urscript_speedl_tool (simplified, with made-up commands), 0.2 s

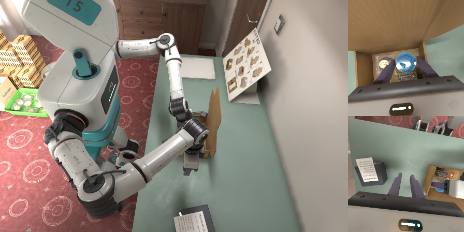R 91 764 343, 0 100 0, 5 0 100, 30. L 158 864 536, 40 91 -3, -7 0 -100, 76. Base. Camera 927, 4 78 62, 100 -5 0

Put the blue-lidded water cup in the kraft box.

right: speedl(in_tool([0.000, 0.000, 0.000, 0.00, 0.00, 0.00]), a=5)
right: rq_move(196)
left: speedl(in_tool([0.000, 0.000, 0.000, 0.00, 0.00, 0.00]), a=5)
left: rq_move(104)
set_base([0.000, 0.000, 0.00])
